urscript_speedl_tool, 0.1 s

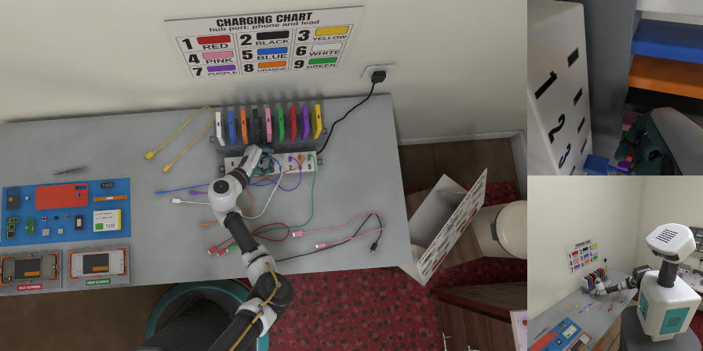R 22 1208 260, 84 54 11, -8 -8 99, 8, tips 18 31 107, 18 64 108, 6 43 72, -10 40 65, -21 39 59. Base. Camera 2091, -1 99 17, 100 1 0

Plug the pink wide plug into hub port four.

speedl(in_tool([-0.004, -0.001, -0.035, 0.00, 0.00, 0.00]), a=5)
rq_move(237)
set_thumb([0.000, 0.000, 0.000])
set_index([0.000, 0.000, 0.000])
set_middle([0.000, -0.001, 0.009])
set_ring([0.000, 0.000, 0.000])
set_little([0.000, 0.000, 0.000])
set_base([0.000, 0.000, 0.00])
